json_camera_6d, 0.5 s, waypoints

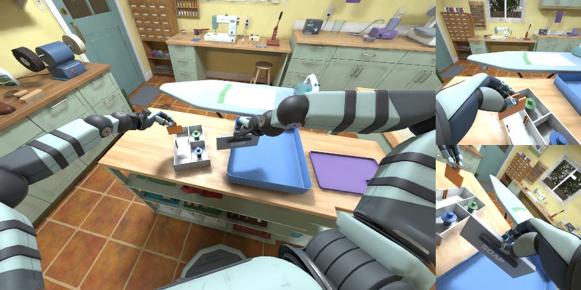R 82 -37 570, -20 56 80, -14 -83 55, 7, tips 12 34 104, 18 54 107, 3 54 106, -8 34 55. L -202 -93 643, 75 35 56, 15 74 -66, 0, tips 13 -35 104, 18 -48 105, 3 -48 104, -8 -34 56. Base. Head -14 49. Camera 1407, 0 -65 -76
{"right": {"position": [0.082, -0.037, 0.570], "rotation": [-0.970, 0.007, -0.244, -0.143, -0.825, 0.546], "gripper": 0.007, "thumb": [0.012, 0.034, 0.104], "index": [0.018, 0.054, 0.107], "middle": [0.003, 0.054, 0.106], "ring": [-0.008, 0.034, 0.055]}, "left": {"position": [-0.202, -0.093, 0.643], "rotation": [0.643, -0.578, -0.502, 0.150, 0.738, -0.657], "gripper": 0.000, "thumb": [0.013, -0.035, 0.104], "index": [0.018, -0.048, 0.105], "middle": [0.003, -0.048, 0.104], "ring": [-0.008, -0.034, 0.056]}, "base": [0.000, 0.000, 0.000], "head": [-0.244, 0.856]}

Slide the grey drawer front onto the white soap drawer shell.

{"right": {"position": [0.082, -0.037, 0.570], "rotation": [-0.970, 0.007, -0.243, -0.143, -0.825, 0.546], "gripper": 0.000, "thumb": [0.012, 0.047, 0.100], "index": [0.018, 0.047, 0.104], "middle": [0.003, 0.048, 0.105], "ring": [-0.008, 0.034, 0.056]}, "left": {"position": [-0.187, -0.073, 0.663], "rotation": [0.577, -0.599, -0.556, 0.144, 0.745, -0.652], "gripper": 0.000, "thumb": [0.013, -0.045, 0.101], "index": [0.018, -0.042, 0.103], "middle": [0.003, -0.045, 0.102], "ring": [-0.008, -0.034, 0.056]}, "base": [0.000, 0.000, 0.000], "head": [-0.242, 0.855]}
